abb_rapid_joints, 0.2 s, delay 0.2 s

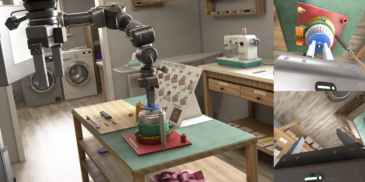R joints -15 128 14 115 -68 30 131, 396 -494 427, 0 0 -100, 0 100 0, 110. L joints 93 14 -116 79 -65 8 -2, 579 155 170, 0 0 -100, 37 -93 0, 25. Torso joints 913. Base. Camera 676 -1294 557, -10 97 -22, 99 8 -10
T_ROB_R: MoveAbsJ [-15.3,128.0,13.9,115.4,-68.1,30.3,131.4], vmax, fine, tool0;
T_ROB_R: g_MoveTo 110.0;
T_ROB_L: MoveAbsJ [93.3,14.2,-116.3,79.4,-65.3,7.7,-2.1], vmax, fine, tool0;
T_ROB_L: g_MoveTo 25.0;
Set_torso [913.3];
Set_base [0.0,0.0,0.0];

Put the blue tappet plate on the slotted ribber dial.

T_ROB_R: MoveAbsJ [-15.2,128.0,13.9,115.5,-68.2,30.3,131.3], vmax, fine, tool0;
T_ROB_L: MoveAbsJ [91.4,13.9,-116.8,77.7,-64.1,7.2,-3.1], vmax, fine, tool0;
T_ROB_L: g_MoveTo 38.0;
